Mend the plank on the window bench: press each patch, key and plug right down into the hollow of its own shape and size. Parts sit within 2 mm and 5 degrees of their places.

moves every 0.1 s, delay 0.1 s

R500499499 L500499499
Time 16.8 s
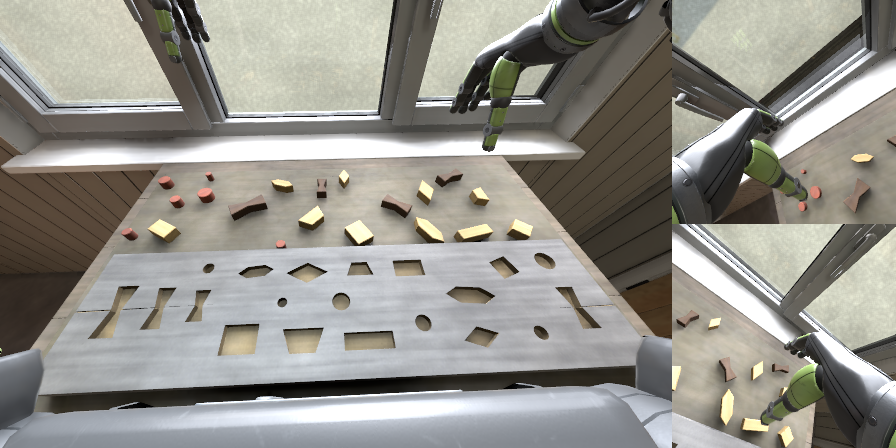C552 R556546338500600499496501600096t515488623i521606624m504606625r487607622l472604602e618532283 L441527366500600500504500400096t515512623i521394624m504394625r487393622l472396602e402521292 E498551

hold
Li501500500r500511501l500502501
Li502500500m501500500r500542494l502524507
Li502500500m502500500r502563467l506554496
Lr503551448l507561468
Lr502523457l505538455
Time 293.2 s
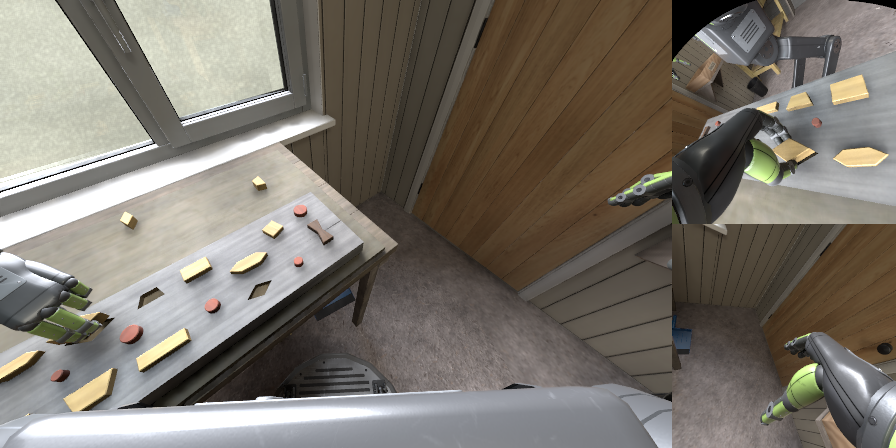C552 R616567301500600500512500599096t515488623i521606624m504606625r487607622l472604602e632564219 L393601277500600501408500540028t515475624i523431625m506432625r490457556l478458551e369561218 E498551

R500486501e499484498 Le500484499
R500488501e499488499 Le500487499
R500492501e500493500 L500499501
R500496501e500496500
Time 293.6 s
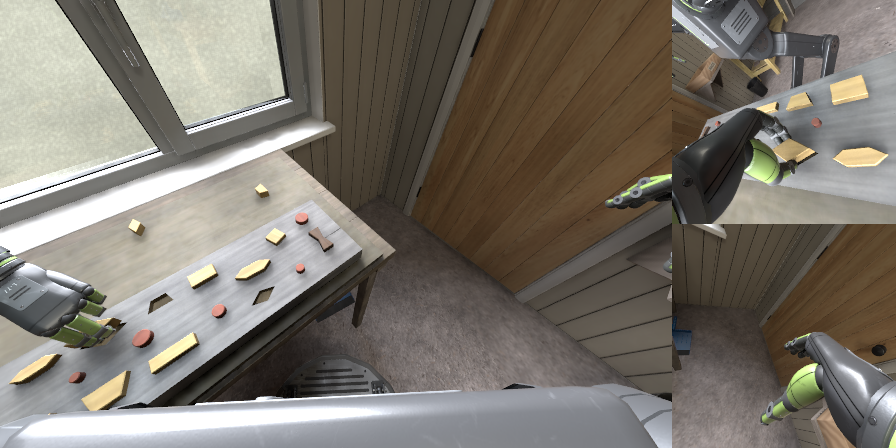C552 R616568301500600500512500599096t515488623i521606624m504606625r487607622l472604602e632563218 L393608277500600501408500540028t515475624i523431625m506432625r490457556l478458551e369561217 E498551

hold
hold
L500500500
L500503500499501498500
L499506500498502497500
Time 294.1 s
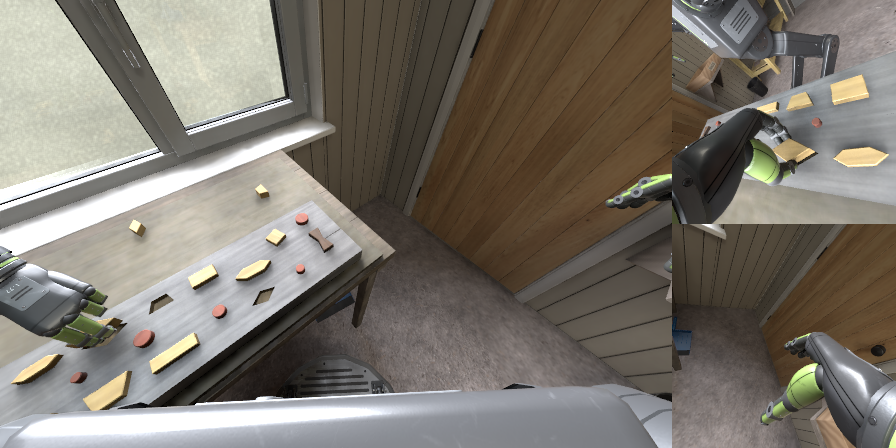C552 R616568301500600500512500599096t515488623i521606624m504606625r487607622l472604602e632563218 L393608277500600501408500540028t515475624i523431625m506432625r490457556l478458551e369561217 E498551

L499507500499502498500
L500507501
L500507501
L500507501
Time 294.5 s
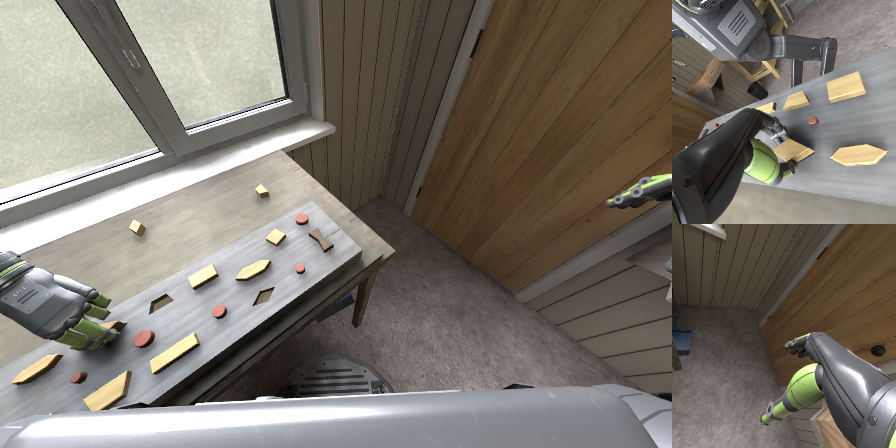C552 R616568301500600500512500599096t515488623i521606624m504606625r487607622l472604602e632563218 L393611276503600499409503542028t515475624i523431625m506432625r490457556l478458551e369560218 E498551

L500510501
L500512501
L500510500
hold
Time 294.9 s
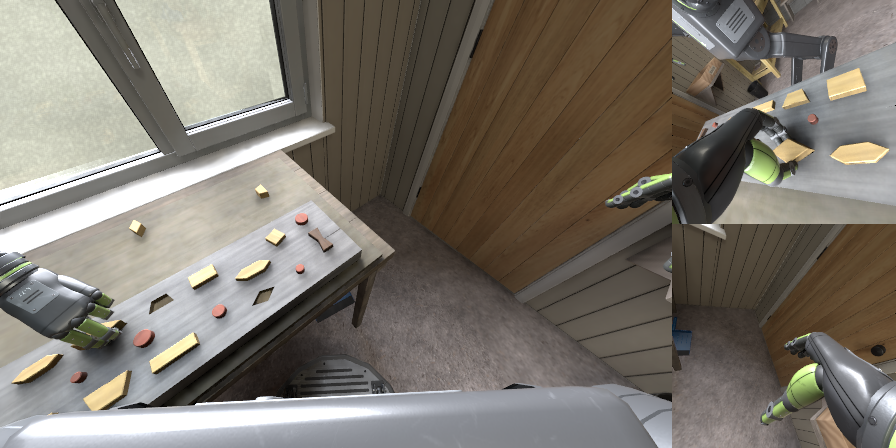C552 R616568301500600500512500599096t515488623i521606624m504606625r487607622l472604602e631563218 L393613277503600500409503542028t516476624i523433625m506433624r490457556l478458551e368560219 E498551

hold
hold
L499503499
L499499499
L500496499
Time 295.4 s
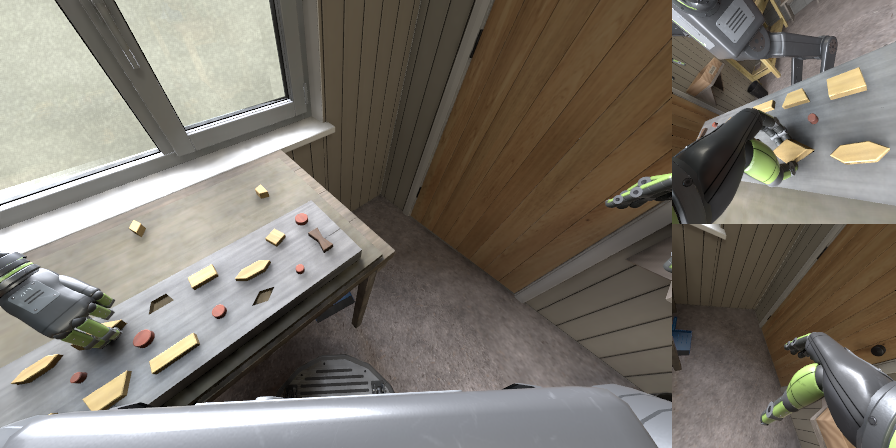C552 R616568301500600500512500599096t515488623i521606624m504606625r487607622l472604602e631563218 L393613277503600500409503542029t516477624i523433625m506434624r490457556l478458551e368560218 E498551

L500494499
L500494499
L500495500
hold
